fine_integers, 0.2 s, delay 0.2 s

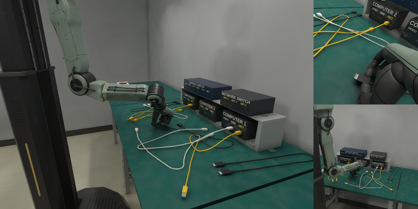R 459 56 812, -25 23 -94, 74 67 -3, 6, tips 22 39 128, 24 73 130, 8 55 76, -13 51 68. Base. Camera 392 -838 1211, 6 95 -30, 100 -7 -2
45899,5639,81181,-11417,-25626,-1547,574,2200,3891,12807,2443,7290,13033,837,5459,7570,-1345,5147,6771,0,0,0

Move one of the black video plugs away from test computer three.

45772,5630,79958,-11380,-25596,-1524,0,2401,4279,12610,2496,6788,12732,839,5419,7593,-1344,5199,6717,0,0,3
